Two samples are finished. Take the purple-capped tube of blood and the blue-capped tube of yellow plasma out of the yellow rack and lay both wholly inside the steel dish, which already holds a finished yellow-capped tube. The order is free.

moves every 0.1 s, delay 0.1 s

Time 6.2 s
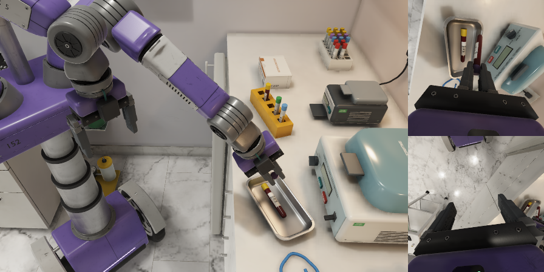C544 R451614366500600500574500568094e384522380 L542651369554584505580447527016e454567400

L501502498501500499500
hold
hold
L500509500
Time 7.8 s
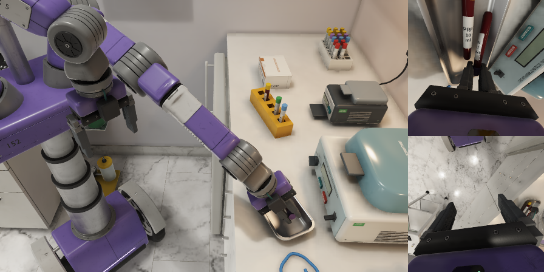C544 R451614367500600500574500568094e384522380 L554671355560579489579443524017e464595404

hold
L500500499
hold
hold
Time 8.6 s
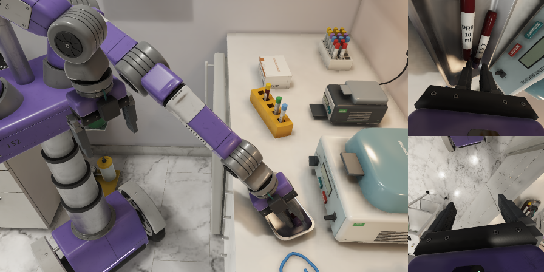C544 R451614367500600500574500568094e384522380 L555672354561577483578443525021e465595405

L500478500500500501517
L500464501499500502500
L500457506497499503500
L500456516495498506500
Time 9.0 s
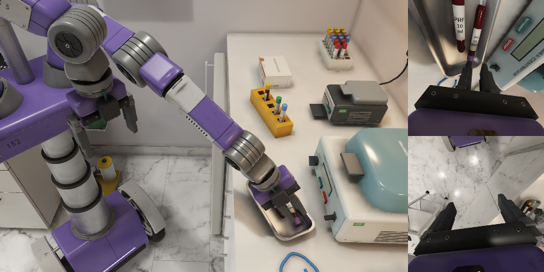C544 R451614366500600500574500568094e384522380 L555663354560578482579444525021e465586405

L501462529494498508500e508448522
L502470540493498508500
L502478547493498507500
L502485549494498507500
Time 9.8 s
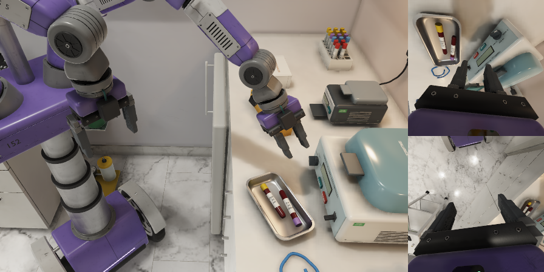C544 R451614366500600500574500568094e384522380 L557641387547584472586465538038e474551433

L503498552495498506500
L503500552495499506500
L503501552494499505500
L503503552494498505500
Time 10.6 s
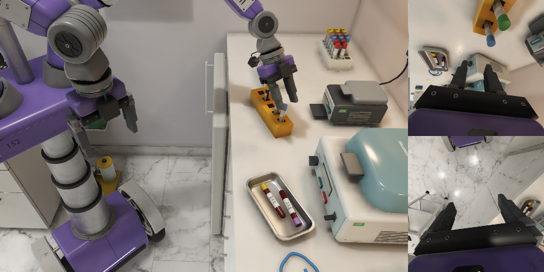C544 R450614367500600500574500568094e384522380 L560641432535584459587487547038e480550474

L502505519492498506500
L501503506495499503500
hold
L500500500
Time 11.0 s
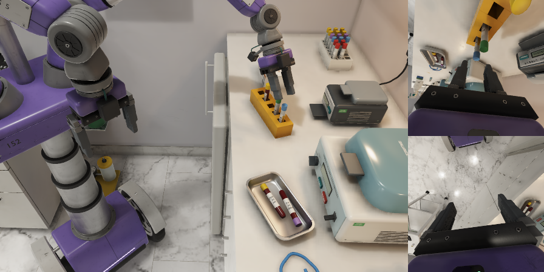C544 R451614367500600500574500568094e384522380 L561644442529582450586500550038e481555483

hold
L500502500
L501510497
L503518495500500501500
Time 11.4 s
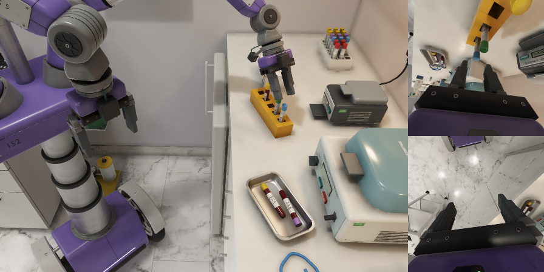C544 R451614367500600500574500568094e384522380 L561644442529582450586500550038e482555483

L504520494
L503518495500500500487
L502514496
L501510497
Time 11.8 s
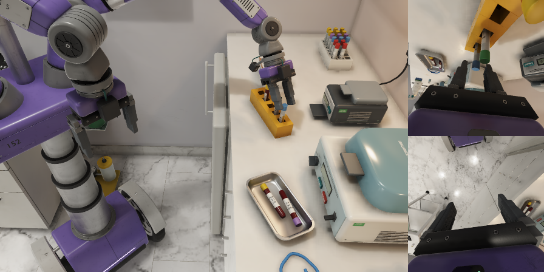C544 R451614367500600500574500568094e384522380 L562652440529582450586500550038e484561482

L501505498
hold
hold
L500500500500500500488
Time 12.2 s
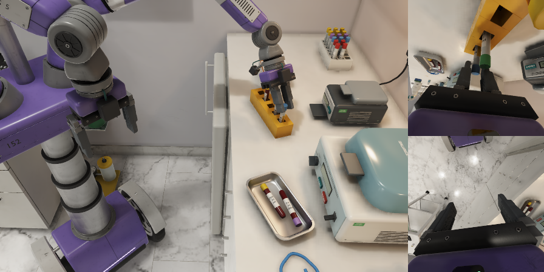C544 R451614366500600500574500568094e384522380 L562654439529582450586500550025e485564482

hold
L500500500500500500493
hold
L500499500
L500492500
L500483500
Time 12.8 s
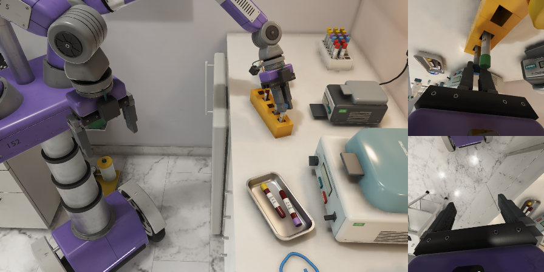C544 R451614367500600500574500568094e384522380 L562654439529582450586500550016e485564482

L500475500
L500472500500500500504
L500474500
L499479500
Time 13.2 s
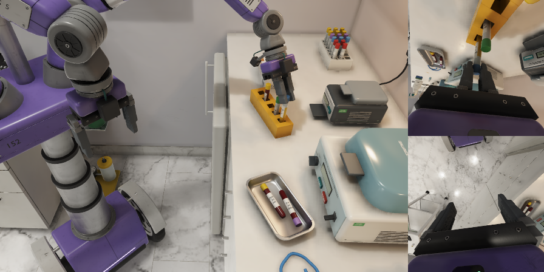C544 R450614366500600500574500568094e384522380 L563645439529582450586500551017e483557481

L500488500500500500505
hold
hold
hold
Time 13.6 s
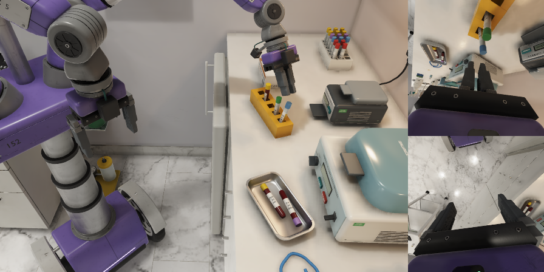C544 R450614367500600500574500568094e384522380 L562639439529582450586500551013e481554481

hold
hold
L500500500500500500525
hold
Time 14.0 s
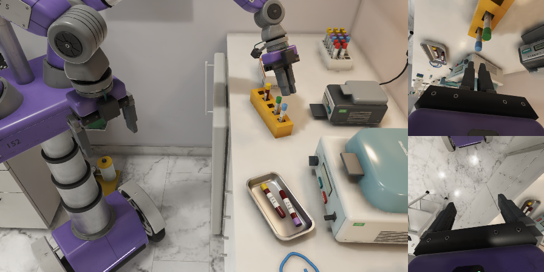C544 R450614367500600500574500568094e384522380 L562639439529582450586500551013e481554481

hold
hold
hold
hold
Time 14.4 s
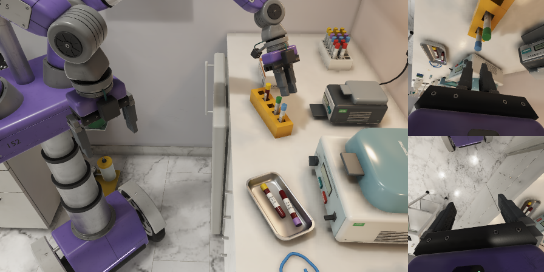C544 R451614367500600500574500568094e384522380 L562639439529582450586500551026e481554481

L500502500
L499514500
L498526500
L499530501
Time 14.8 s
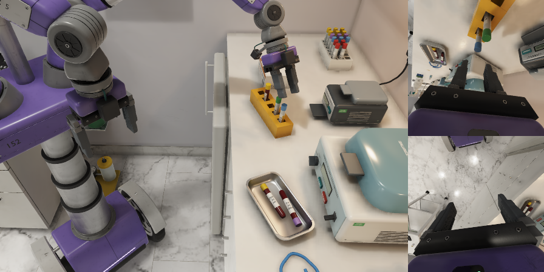C544 R450614366500600500574500568094e384522380 L562641439529582450586500551038e482555481

L500527501500500500487
L500521501
L499514500
L500507500
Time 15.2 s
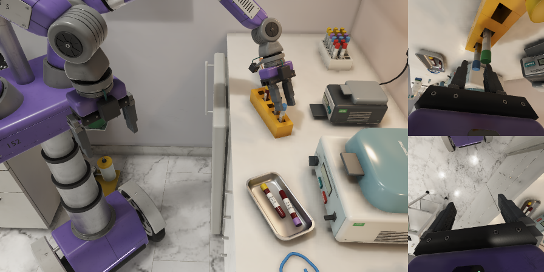C544 R451614367500600500574500568094e384522380 L562653440529582450586500550038e485562482

hold
hold
L500499500501500500488
hold
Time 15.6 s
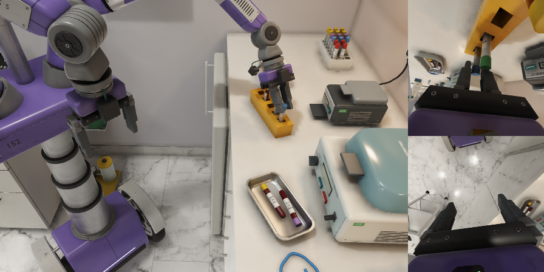C544 R451614366500600500574500568094e384522380 L562655439529582450586500550025e485563482

L500500500500500500500
hold
L500499500500500500494
L500491500
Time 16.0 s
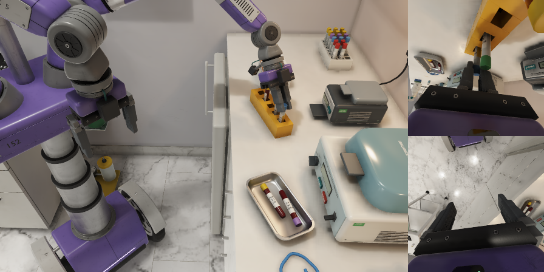C544 R451614366500600500574500568094e384522380 L562655440529582451586500550017e485563482

L500482499
L500475499
L500472500
L500475501
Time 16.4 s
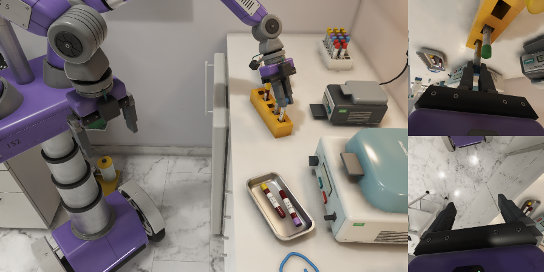C544 R451614366500600500574500568094e384522380 L562648439529582451586500551016e484559481

L500480500
L500488500
hold
hold
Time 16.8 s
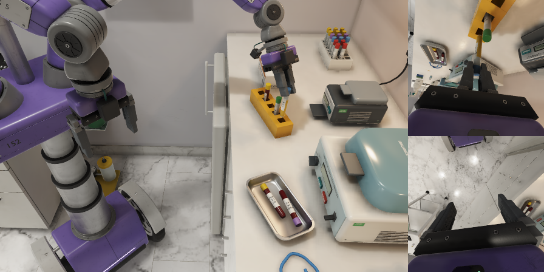C544 R450614367500600500574500568094e384522380 L562639440529582451586500551016e481554481

hold
L496500488503500501500
L491501475506501501500
L486501463509501501500
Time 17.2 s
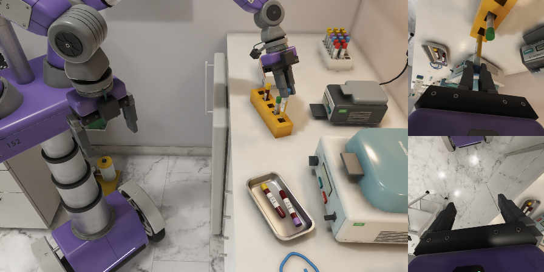C544 R451614367500600500574500568094e384522380 L561639436528584453587499550016e481553479

L483502457511501502500
L482502453511501502500
L482503453510501501500
L482503453509501501500
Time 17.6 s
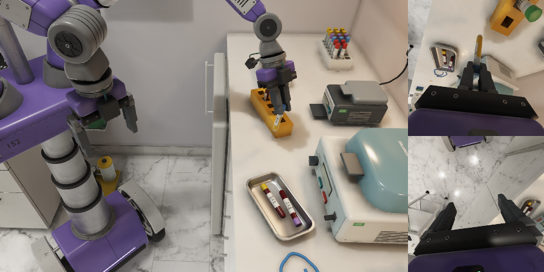C544 R451614367500600500574500568094e384522380 L553640418526590465587494548016e480547464

L482504453509501501500
L482505453509501501500
L483505453509502501500
L482506453509502501500
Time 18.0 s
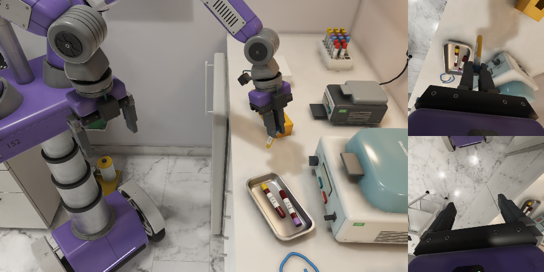C544 R451614366500600500574500568094e384522380 L545642397524594477588488545016e476547444

L482508454510501501500
L483511455512501501500
L484513457513501501500
L488514470512502501500
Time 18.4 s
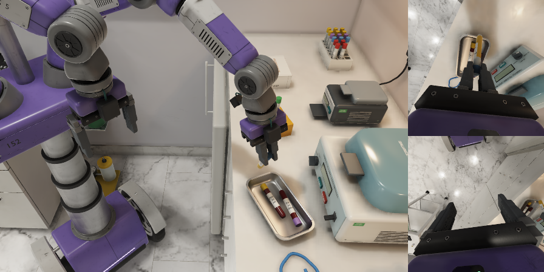C544 R450614367500600500574500568094e384522380 L538646378522597493590483541016e471554424

L493513484510502500500
L498508495
L499503499501500500500
hold
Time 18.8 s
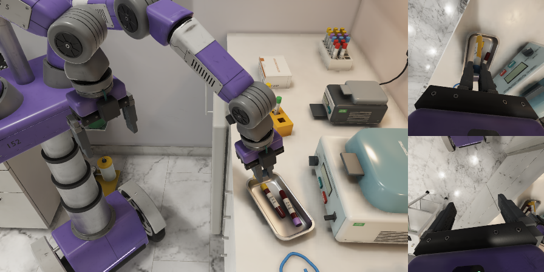C544 R451614366500600500574500568094e384522380 L535650372522597504590478537016e468565414

hold
L501509499
L501518499
L502522496
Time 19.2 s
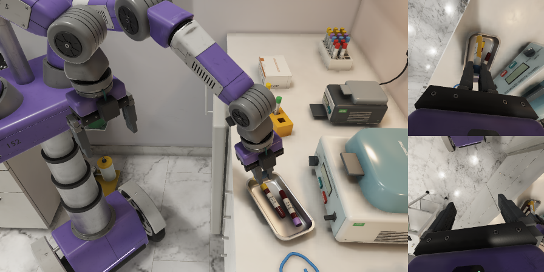C544 R450614367500600500574500568094e384522380 L535653371522598504590479537016e469566413

L505519492
L507517489497501499500
L509516486494501498500
L511518486493501497500
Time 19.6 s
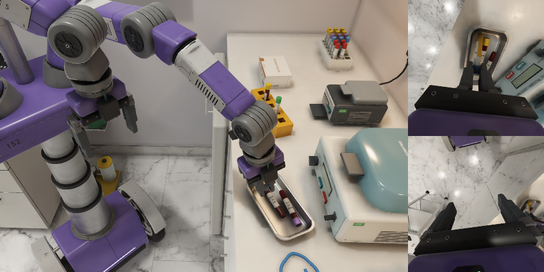C544 R450614366500600500574500568094e384522380 L537660367523597501590479537017e470575412

L511521486493502497500
L511521487492502497500
L510520488492502496500
L508517491492502496500
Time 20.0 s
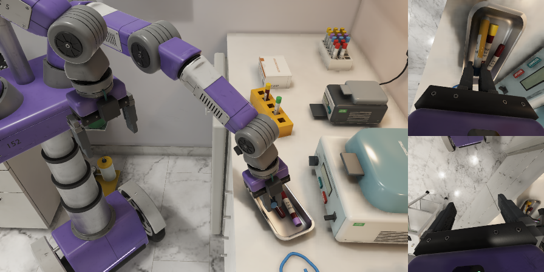C544 R451614366500600500574500568094e384522380 L542669361527596490590479537017e472585412

L505512493492502497510
L503506497495501498504
hold
hold
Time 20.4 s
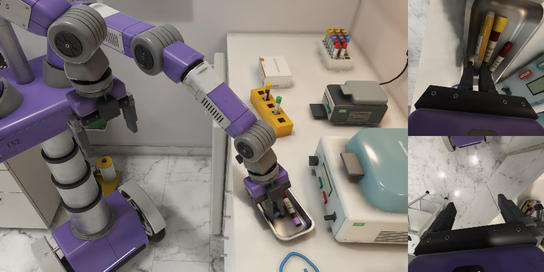C544 R451614367500600500574500568094e384522380 L543673359530594482590478537018e473587414

hold
hold
hold
hold
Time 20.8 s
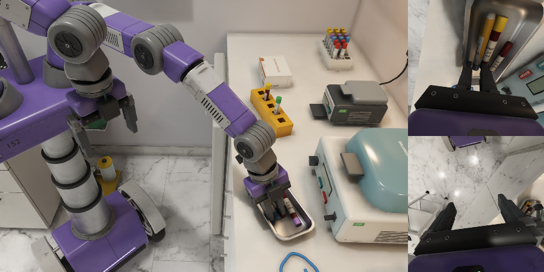C544 R451614367500600500574500568094e384522380 L543673359530594481590478537021e473587414

hold
L500491500
L500479500
L499464500
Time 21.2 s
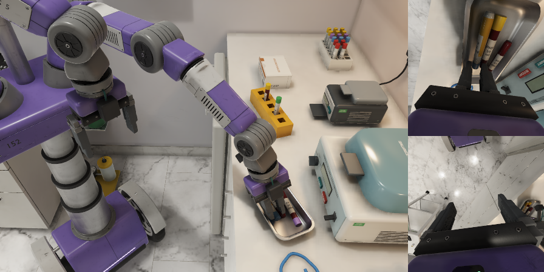C544 R451614366500600500574500568094e384522380 L543670359530594481590478537021e473586414

L497455501500500500539
L493450503
L488452506
L485460507
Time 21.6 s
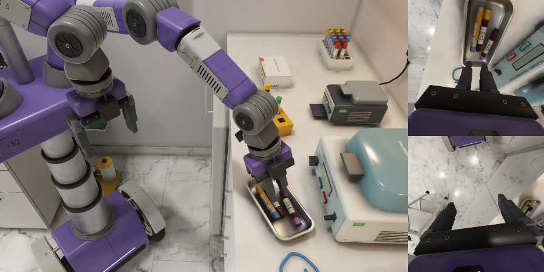C544 R451614366500600500574500568094e384522380 L541651360530593481590478537021e472569415

L486471506
L492485504
hold
L500500500
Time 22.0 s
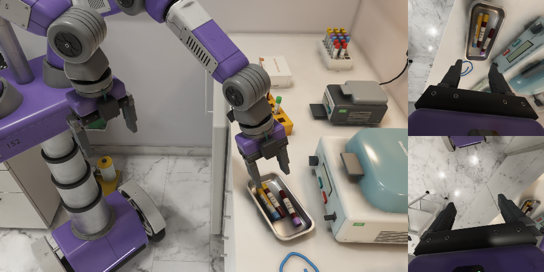C544 R450614367500600500574500568094e384522380 L537640362530593481590478537060e468555418

hold
hold
hold
hold
